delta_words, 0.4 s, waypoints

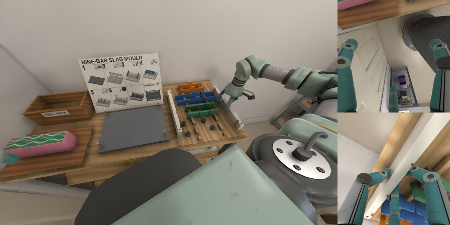R 347 491 474, 0 100 0, -98 0 -18, 29, tips 0 -14 148, 22 16 147, -21 16 147. L -403 242 36, 0 100 0, 88 0 47, 142, tips 0 82 147, 71 -41 147, -71 -41 147. Base. Head -28 50. Camera 541, 0 77 64, 100 0 0

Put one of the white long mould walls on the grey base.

R left 8 up 68 near 1 tipaway 0 close 15t500520489i497487497m504487497 L right 0 tipaway 0 B500500500
